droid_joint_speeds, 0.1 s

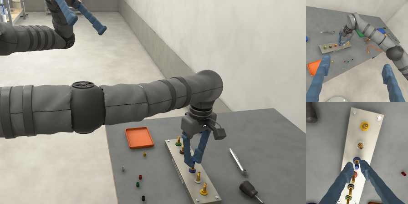R joints 88 -4 -98 30 -115 101 -116, 698 -29 918, 0 1 -100, -88 -47 -1, 16. L joints 61 54 -3 141 -117 111 18, 385 178 1274, 56 -64 -53, -53 -77 37, 124. Camera 468 -668 1469, 13 87 -47, 99 -12 5

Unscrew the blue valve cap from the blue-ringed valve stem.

[-0.03, 0.02, 0.13, -0.03, -0.07, -0.04, 2.18, 0.87, 0.00, 0.00, 0.00, 0.00, 0.00, 0.00, 0.00, 0.00]
